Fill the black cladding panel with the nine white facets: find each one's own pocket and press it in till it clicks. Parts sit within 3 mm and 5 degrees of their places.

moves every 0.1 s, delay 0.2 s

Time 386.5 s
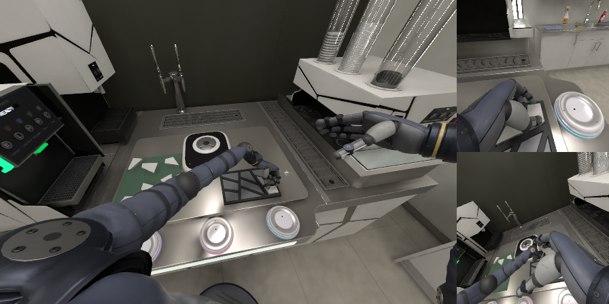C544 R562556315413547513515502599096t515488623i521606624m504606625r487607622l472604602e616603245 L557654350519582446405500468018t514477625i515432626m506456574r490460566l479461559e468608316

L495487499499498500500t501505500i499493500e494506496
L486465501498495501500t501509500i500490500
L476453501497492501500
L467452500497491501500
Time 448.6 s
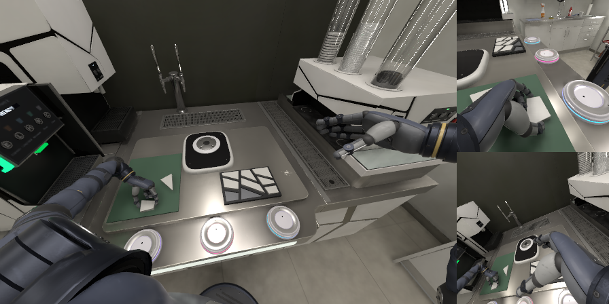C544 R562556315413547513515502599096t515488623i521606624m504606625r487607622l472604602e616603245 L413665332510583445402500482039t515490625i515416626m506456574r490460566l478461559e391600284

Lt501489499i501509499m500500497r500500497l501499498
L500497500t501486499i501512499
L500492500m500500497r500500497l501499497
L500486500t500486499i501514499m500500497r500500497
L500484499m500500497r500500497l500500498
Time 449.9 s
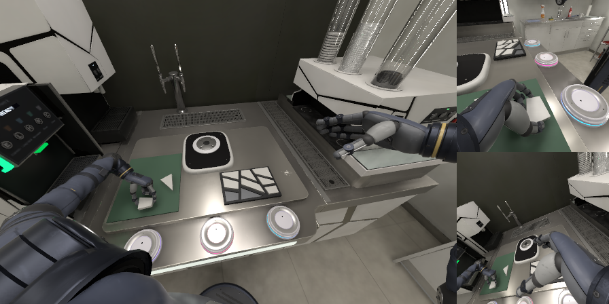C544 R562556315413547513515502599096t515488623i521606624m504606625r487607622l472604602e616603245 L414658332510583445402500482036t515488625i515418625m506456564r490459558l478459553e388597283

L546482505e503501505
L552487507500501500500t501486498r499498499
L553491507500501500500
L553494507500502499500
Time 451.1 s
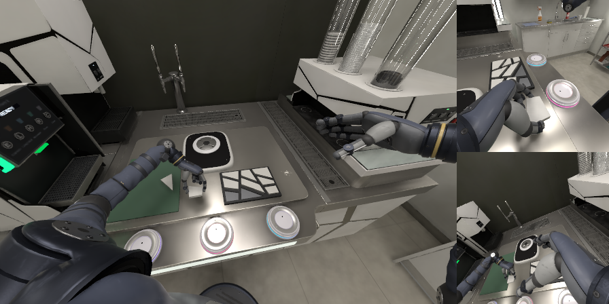C544 R562557315413547513516502599096t515488623i521606624m504606625r487607622l472604602e616603245 L474648339505583444401499489036t516488624i515417625m506455563r490457556l478458551e412611299

L552509506501501500500
L550514506
L546518506501501500500
L533519504501502500500
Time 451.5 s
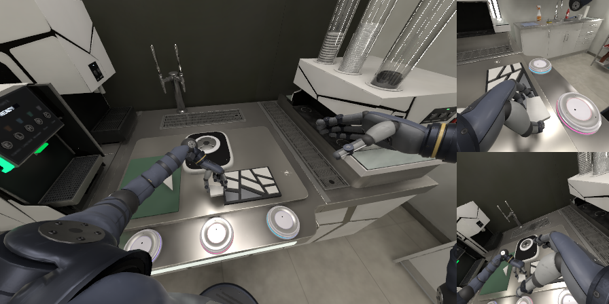C544 R562557315413547513516502599096t515488623i521606624m504606625r487607622l472604602e616603245 L497651342504583444400499492036t516487624i515417625m506455563r490457556l478458551e428615306

L517516502
L505509501
L500503500
hold
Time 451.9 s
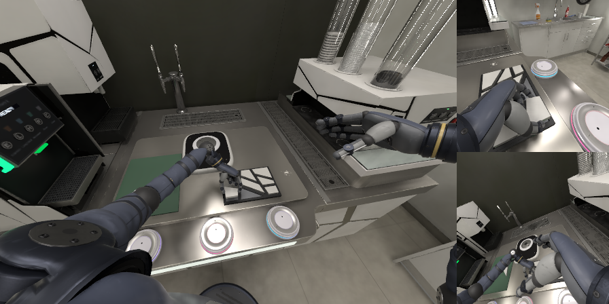C544 R562557315413547513516502599096t515488623i521606624m504606625r487607622l472604602e616603244 L508659343502583444400499494036t516487624i515417625m506455563r490457556l478458551e437617308

hold
L500504500499500499500
L500508499499500498500
L500508499499500498500
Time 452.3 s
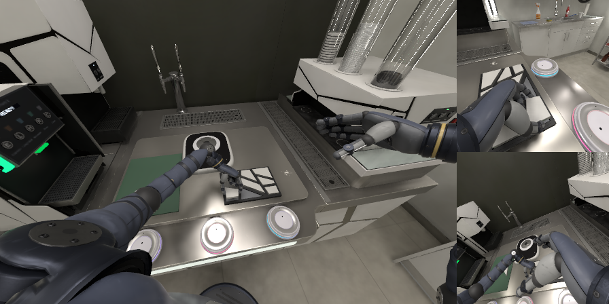C544 R562557315413547513515502599096t515488623i521606624m504606625r487607622l472604602e616603245 L509659344503583444400499493036t516487624i515417625m506455563r490457556l478458551e438617308

L499507500
L500505500
L500503500t500490499i501510499
L500502500t500497500i500503500
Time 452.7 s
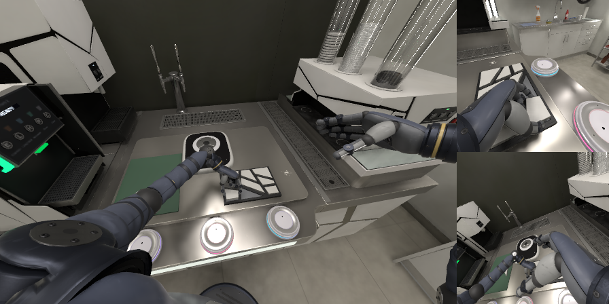C544 R562557315413547513515502599096t515488623i521606624m504606625r487607622l472604602e616603245 L509662344505582443400501493036t516487624i515417625m506455563r490457556l478458551e439617307

Lt500501500i500499500
L500501499t500502500i500498500
Lt500503500i500497500
Li500498500
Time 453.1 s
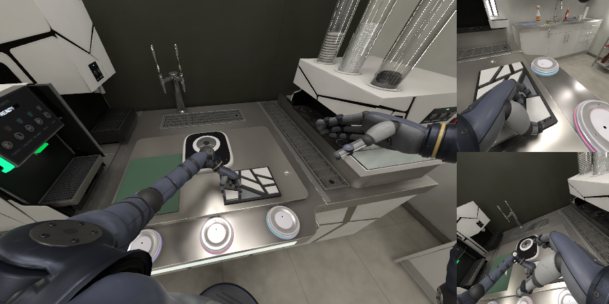C544 R562557315413547513515502599096t515488623i521606624m504606625r487607622l472604602e616603245 L508663344505582443400501493038t516489624i515416625m506455563r490457556l478458551e439618307

L500499500
L500494500i500501500
L500488500t499496500i500504500m500501512r500503511l501503509
L501488500t499488500i500512500
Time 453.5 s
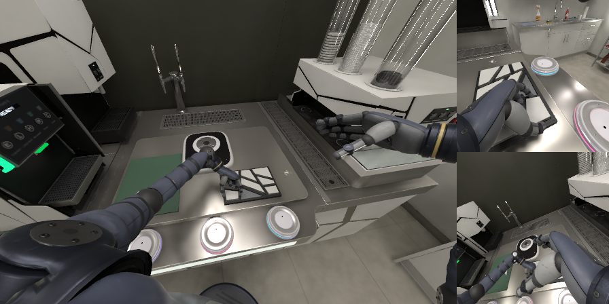C544 R562557315413547513515502599096t515488623i521606624m504606625r487607622l472604602e616603245 L509663343504582443400501493042t516491624i515414625m506455563r490457556l478458551e438617307

L501493500i500512500
L501498500t500490500i500511500
L500502500t500499500i500503500m499500500r500499500
L500504500t501494499i501507499m500500497r500499498l500500498
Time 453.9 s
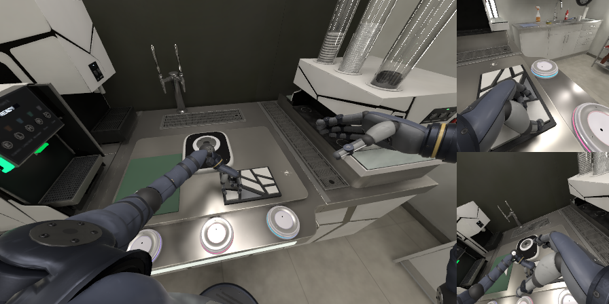C544 R562557315413547513515502599096t515488623i521606624m504606625r487607622l472604602e616603245 L509659343505582444400501493025t515481625i515425625m506456574r490460566l479461560e438617308

L500505499t500501500i500501500m500500499r501500500l501500500
L500506499t500496499i500505499r500501500l500500499
L500506500t500500501i499499500m500500502r500500501l500500501
Lt500497500i500503500m500500501
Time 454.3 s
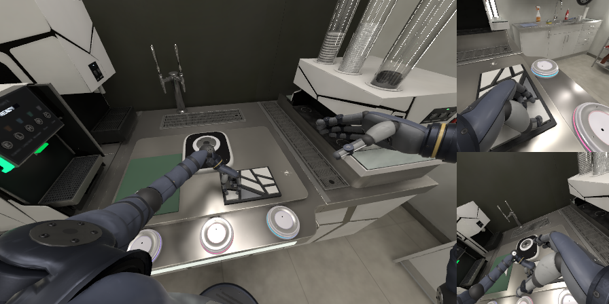C544 R562557315413547513515502599096t515488623i521606624m504606625r487607622l472604602e616603245 L509661343505582443400501493019t515477624i516430625m506456573r490460566l479461559e438617307

L500504499t499492499i501507499m500500498r500500498l500499498
L500504498499500500500t499490498i501510498m500500497r500500497l501500497
Lt498492499i500505499m500500497r500500497l501499497
L500501499t497503500i499492501m500500502r500500502l500500502
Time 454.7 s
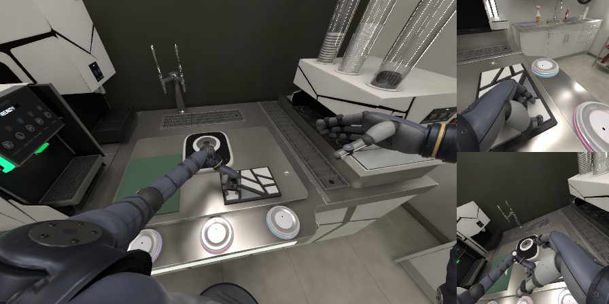C544 R562557315413547513515502599096t515488623i521606624m504606625r487607622l472604602e616603245 L509661344504582443400501493014t517475624i516435624m506457573r490460565l478461558e439617308

L494490501500497500500t496507501i499491502m500500502r500500502l500500502
L485479503500495500500t496510501i499491501m500500502r500500502
L469474507501493500500t499513500i500489500m500500501r500500501l500500501
L456477510500492500500t500509500
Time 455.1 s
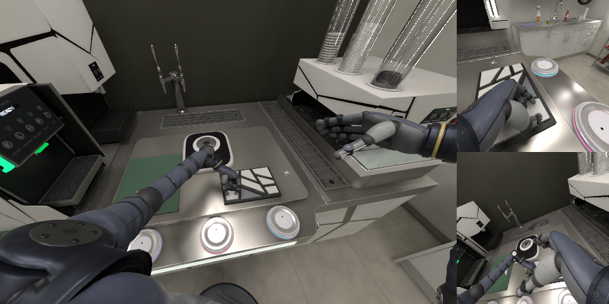C544 R562557315413547513515502599096t515488623i521606624m504606625r487607622l472604602e616603245 L507659344506582443400500491017t515476624i515431625m506457573r490460565l479461559e434617307

L449482512500491500500t501505500
L448487512500491499500
L448491512500491500500
L448494513500492500500e470486492
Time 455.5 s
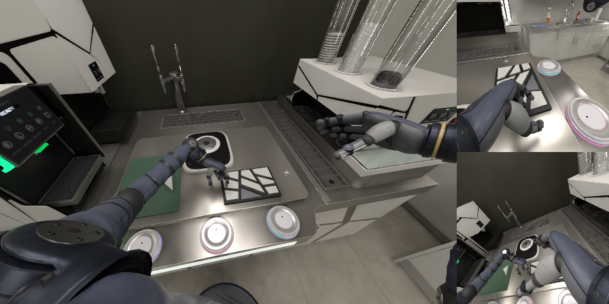C544 R562556315413547513515502599096t515488623i521606624m504606625r487607622l472604602e617603245 L489650348513583445402501479032t515486624i515421625m506457574r490460566l478461559e420613303

L447497513500492500500e473485493
L446499512500491500500
L446501512500491501500
L447503513500492501500
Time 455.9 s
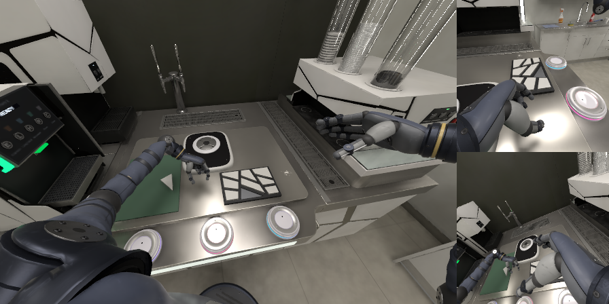C544 R562557315413547513515502599096t515488623i521606624m504606625r487607622l472604602e616603245 L466648354520583447406501466032t515486624i515421625m506457574r490460566l478461559e407607299

L448506512500492500500
L449509512500491500500
L450514512500491501500
L453519511500492501500
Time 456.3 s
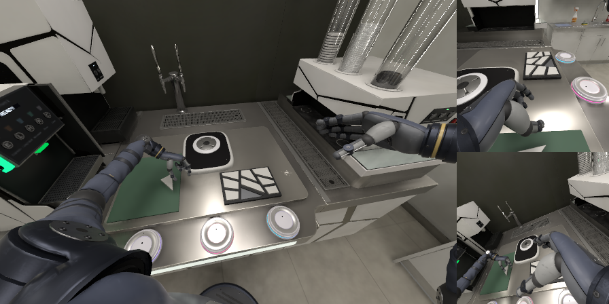C544 R562557315413547513515502599096t515488623i521606624m504606625r487607622l472604602e616603245 L444649360527583450411501454032t515486624i515421625m506457574r490460566l478461559e402603297

L468520507500494501500
L484518503500495501500
L495511501
hold
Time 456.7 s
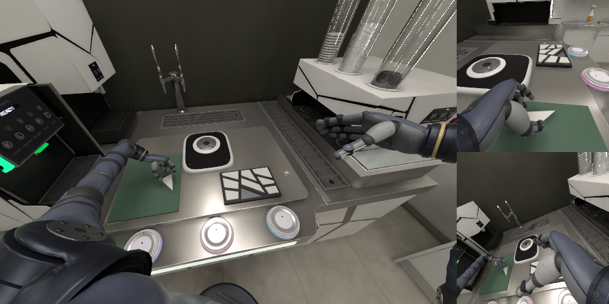C544 R562557315413547513516502599096t515488623i521606624m504606625r487607622l472604602e617603245 L428657364532583453417501445032t515486624i515421625m506457574r490460566l478461559e404602300

hold
hold
L500507500
L501514500t500494500i500504500
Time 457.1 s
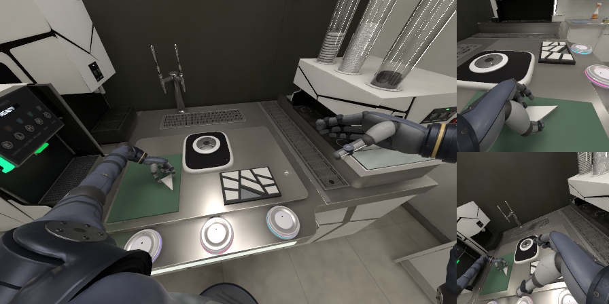C544 R562557315413547513515502599096t515488623i521606624m504606625r487607622l472604602e616603245 L427659364532583454418500443032t515486624i515421625m506457574r490460566l478461559e403602300

L502515500t500493500
L501512500t500494500i500504500
L500508500t500495500i500504500
L500504500t500501500i500504501
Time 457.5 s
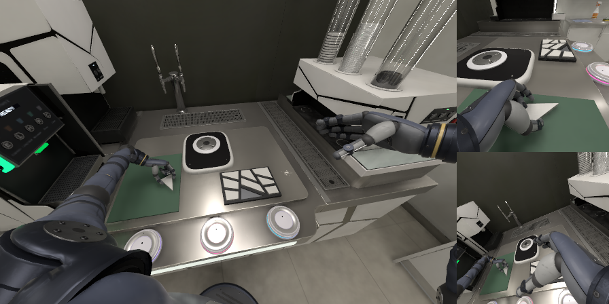C544 R562557315413547513516502599096t515488623i521606624m504606625r487607622l472604602e616603244 L427664364532583454418500443025t515481625i515424625m506457574r490460566l478461559e406604302

hold
Lt500497500i500501500
Lt500492499i500505499m500500498r500500498l500500498
Li500504499m500500497r500500497
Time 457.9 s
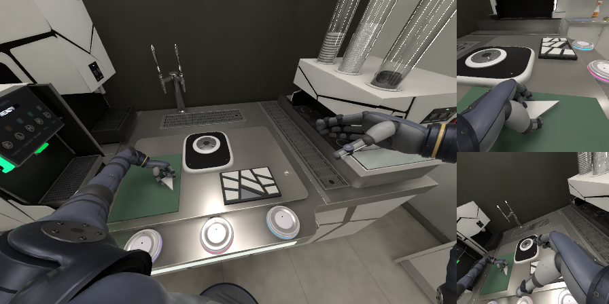C544 R562557315413547513515502599096t515488623i521606624m504606625r487607622l472604602e616603245 L427665364532583454418500443024t515481625i515427626m506457574r490460566l478461559e407604302

L500496500t500492499i500506499m500500497r500500497l501500497
L500492500i500507499m500500497r500500497
L500487500m500500497r500500497l501499498
L500484499i501508499m500500497r500500497l500500498
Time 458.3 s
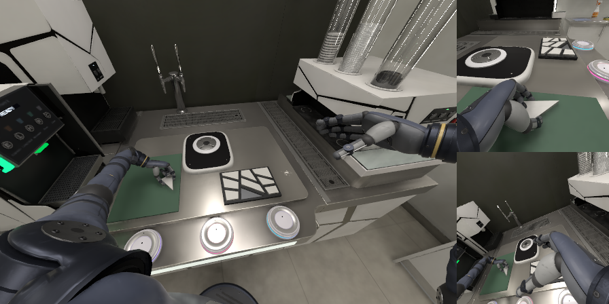C544 R562557315413547513515502599096t515488623i521606624m504606625r487607622l472604602e616603245 L427664364532583454418500443021t515478625i515428626m507457571r490460563l479461557e406603301

L500488499m500500497l500500498
L500495500t500492498m500500497r500499498l500500498
Li501508498m500499498r500499498l500499498
Lm500499498
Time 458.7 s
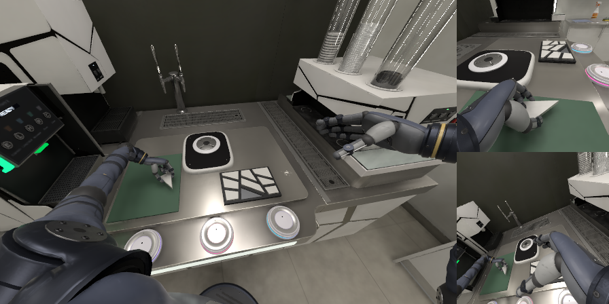C544 R562557315413547513515502599096t515488623i521606624m504606625r487607622l472604602e616603245 L427659364531583454418500443021t515478625i515428626m507456567r490460560l479460554e404603300

L502498500r500499498l500499499
L509489498500497500500t501491499m500500498l500499499
L520480496500493500500i501509499l500499499e481500478
L535478492500490500500t501490498r499499499
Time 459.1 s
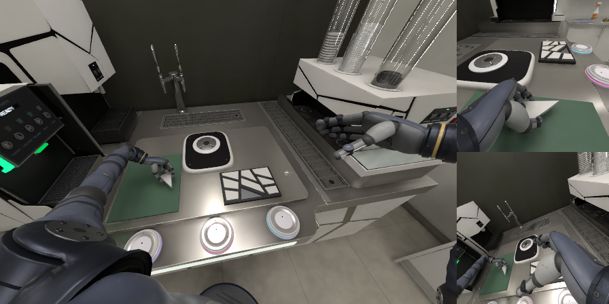C544 R562557315413547513515502599096t515488623i521606624m504606625r487607622l472604602e616603244 L428659364532583454418500443021t515478624i515428625m507455564r490459558l478459552e403603298

L548481489500488500500i501510498m500499499l500500499
L554486488499488499500t501488498i501511498
L555490489499488499500i501513497r500499499
L556493490500487500500t502487497i502513497
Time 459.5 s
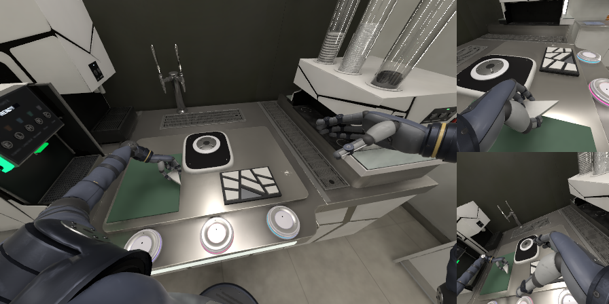C544 R562556315413547513515502599096t515488623i521606624m504606625r487607622l472604602e617603245 L445650361538583459427499431021t515477624i515428625m507455563r490458557l478458551e396604287

L556495489500487500500
L555497488500487499500t501486497
L555499488500487499500
L556500489500488500500
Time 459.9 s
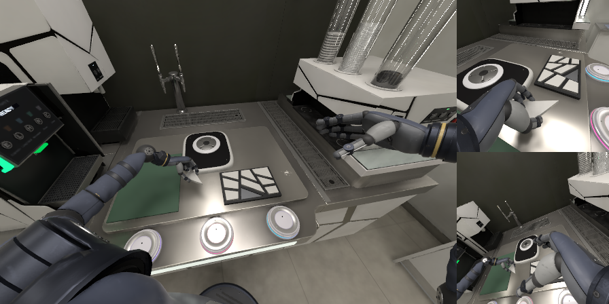C544 R562556315413547513515502599096t515488623i521606624m504606625r487607622l472604602e616603245 L468648356544583466441499419020t515477624i516429625m507455563r490457556l478458551e396608283

L556500489500488500500
L556502489500487499500
L556504489500487499500
L555506489499487500500
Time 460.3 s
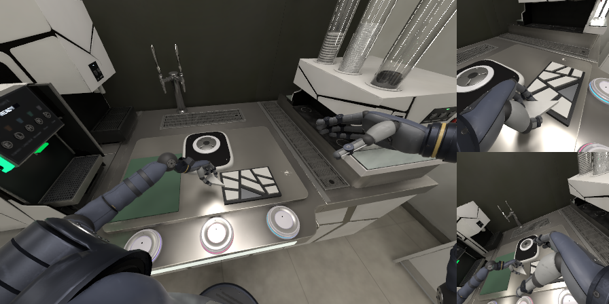C544 R562556315413547513515502599096t515488623i521606624m504606625r487607622l472604602e616603245 L492648351550583475456499410020t515477624i516429625m507455563r490457556l478458551e405616283

L554509489499487500500
L554513489500487500500
L550518490501488501500
L534519493501490501500
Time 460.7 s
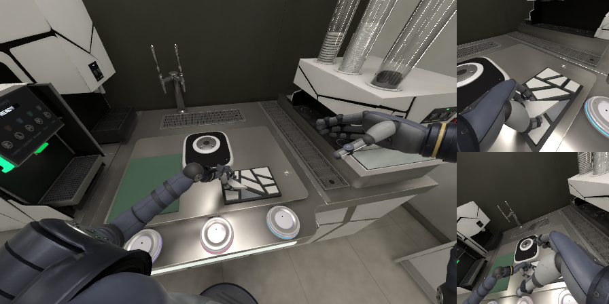C544 R562556315413547513515502599096t515488623i521606624m504606625r487607622l472604602e616603245 L516651347555582483474498404020t515477624i516429625m507455563r490457556l478458551e425630280

L518517496500493500500
L505511498500496500500
hold
hold
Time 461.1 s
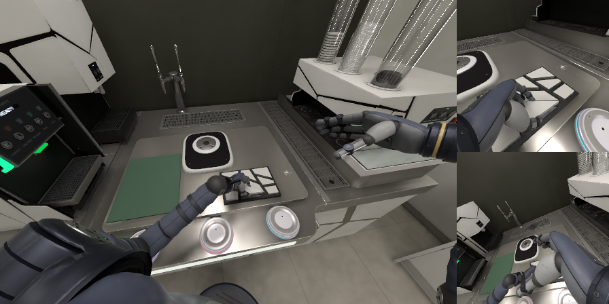C544 R562556315413547513515502599096t515488623i521606624m504606625r487607622l472604602e616603245 L529658345556582490486498401020t515477624i516429625m507455563r490457556l478458551e437635274

L500500500
hold
L501503499500500501500
L501507499501499501500
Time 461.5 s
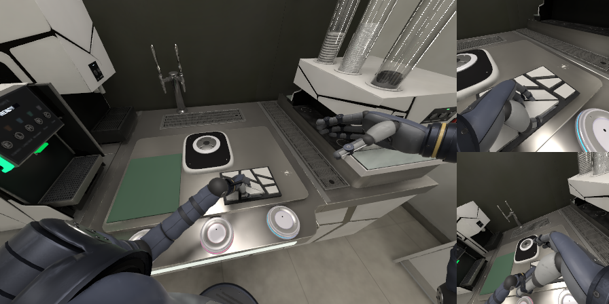C544 R562556315413547513515502599096t515488623i521606624m504606625r487607622l472604602e616603245 L529659344556582491487498401020t515477624i516429625m507455563r490457556l478458551e437635274

L501508500501499501500t503487497
L500507500
L500504500500500501500
L500504499t501490498i501509498
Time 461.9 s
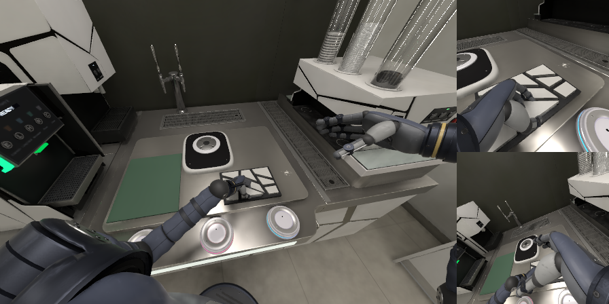C544 R562556315413547513515502599096t515488623i521606624m504606625r487607622l472604602e616603245 L529661344555583492488499401020t516477624i516429625m507455563r490457556l478458551e438636273

L500502500t499497500i500503500
Lt499501500i500499500
L499500500t499502500i500498500
L499500499t500503500i500497500
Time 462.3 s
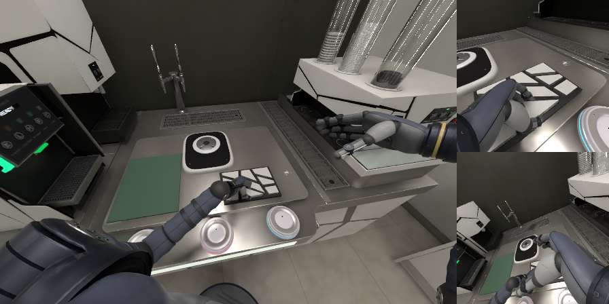C544 R562556315413547513515502599096t515488623i521606624m504606625r487607622l472604602e616603245 L529663344554584492488499401022t516478625i516428626m507455563r490457556l478458551e438636272

Lt500502500i500498500
L500499499
L500494499
L500488499t499495500i499504500m500502512r500503510l501503509
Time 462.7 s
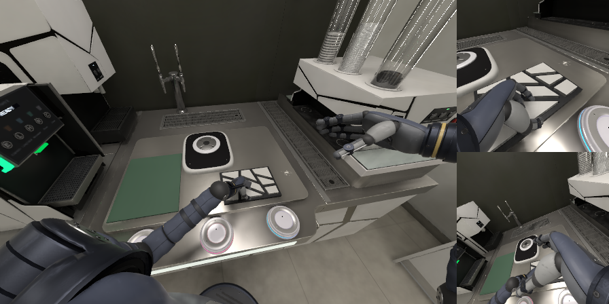C544 R562556315413547513515502599096t515488623i521606624m504606625r487607622l472604602e616603245 L529663344554584492488499401026t515480625i516425626m507455563r490457556l478458551e438636272

L499488502t500487500i500512500
L497493504i500512500
L498499503t500498499i500503499
L499502501t500494498i500507498m500500499r500500499l500499499
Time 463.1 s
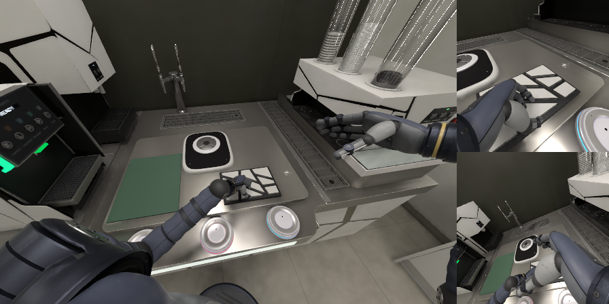C544 R562556315413547513515502599096t515488623i521606624m504606625r487607622l472604602e616603245 L529659344554584492488499401013t515473625i515432626m507457573r490460565l479462559e438636274

L500504500t500501500i500501500m499500500r500500501l500499500
L500505500t500496499i500506499m500500499r500500499l500500499
L500506500t500493498i501508498m500500497r500500497l501500498
L500506500t501489497i502511497r500500497
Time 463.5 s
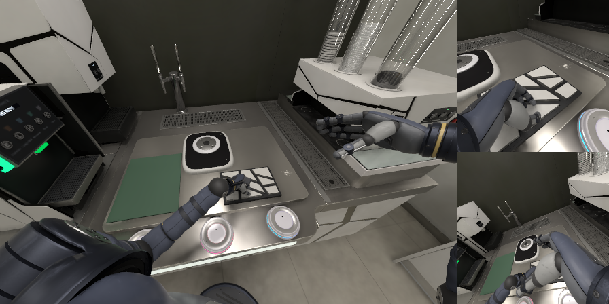C544 R562556315413547513515502599096t515488623i521606624m504606625r487607622l472604602e616603245 L528660345554584492488499401006t515469624i515438625m506457574r490460566l478461559e438636273

Lm500500497r500500497l501499497
Li501504499m500500497r500500497
L500502500t499496499i500503499m500500497l501500498
Lt499496499m500500497r500500497l500500498
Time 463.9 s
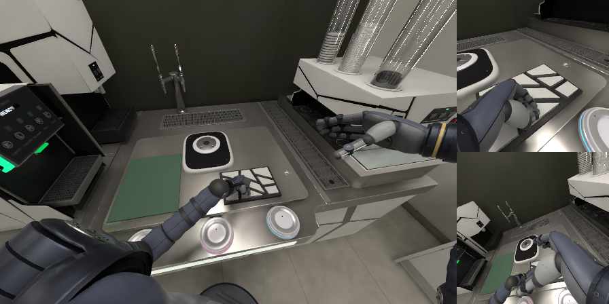C544 R562556315413547513515502599096t515488623i521606624m504606625r487607622l472604602e616603245 L528661345554584492488499401000t517460622i517448622m507457570r490460562l479460556e438636273

L500500500i500504499m500500497l500500498
L499492499500500499500t499496499m500500497r500499497l500500498
L497481497500502498500i500503499r500500498
L493472494499505495500t499509503i499490503m500500501r500500501l500500501
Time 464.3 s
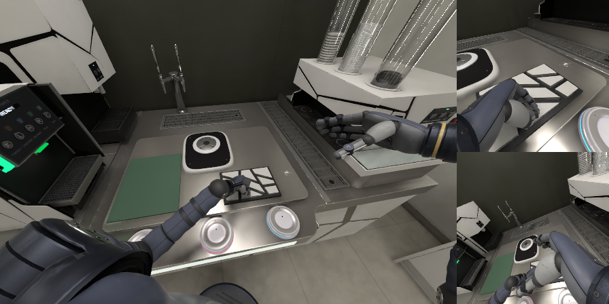C544 R562556315413547513515502599096t515488623i521606624m504606625r487607622l472604602e616603245 L528660345555583492488499401000t516460622i517448623m507457566r490460559l479460553e438636273

L490468491498508492500t499531505i497465505m500500502
L487469487498510491500t499548502i497453502m500500507r500500505l500501505
L486470485498510490500t500540499i499461498m500499505
L484472482498509491500t500525496i501479496m500500506r500500503l500500504
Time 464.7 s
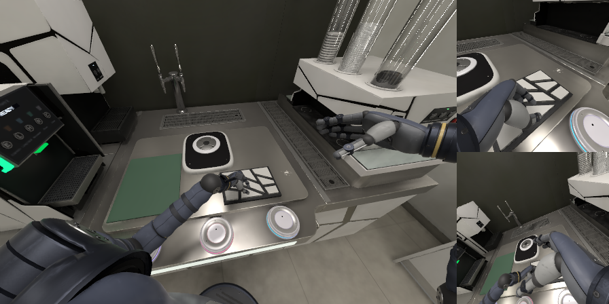C544 R562556315413547513515502599096t515488623i521606624m504606625r487607622l472604602e616603245 L525648341561578485478498403036t515488627i514416628m507457568r490460560l478461555e429633275

L482474480498509491500r500500502l501500502
L481476477498508492500i501496499r500500502
L481479477498508492500r500500502l500500501
L484486481498506494500
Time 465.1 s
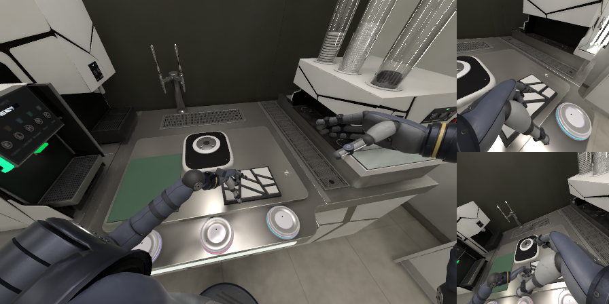C544 R562556315413547513515502599096t515488623i521606624m504606625r487607622l472604602e616603245 L517636332568569475465499406071t515512623i515395624m507457574r490460564l479461559e415627274

L489493488498504496500
L495497494499502498500
hold
hold
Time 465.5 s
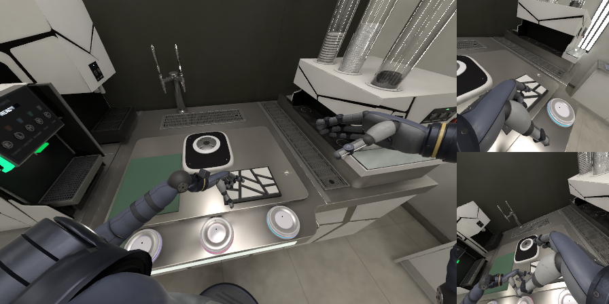C544 R562556315413547513515502599096t515488623i521606624m504606625r487607622l472604602e617603245 L513632326570564469460500409072t515512623i515395624m507457574r490460565l478461560e407622271

hold
hold
hold
L500501500
L499501499
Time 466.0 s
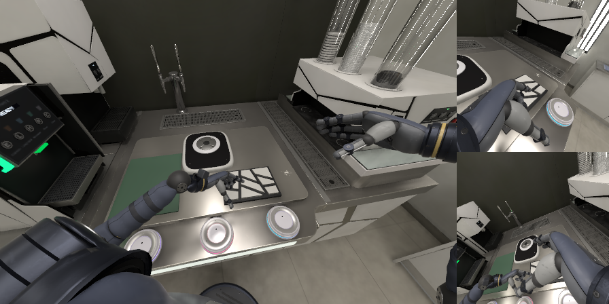C544 R562556315413547513515502599096t515488623i521606624m504606625r487607622l472604602e616603245 L513632326570564469459500409072t515512623i515395624m507457574r490460565l478461560e407622271

hold
hold
L500500500
hold
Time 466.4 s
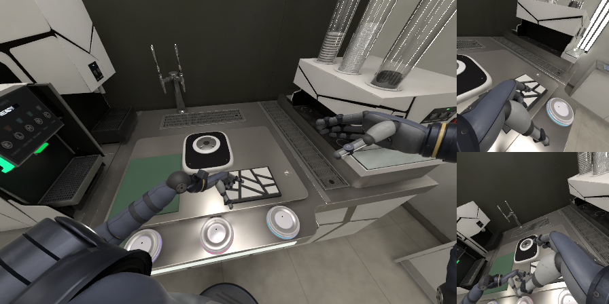C544 R562556315413547513515502599096t515488623i521606624m504606625r487607622l472604602e616603245 L512632325570564469459500409072t515512623i515395624m507457574r490460565l478461560e406622271

hold
hold
hold
hold
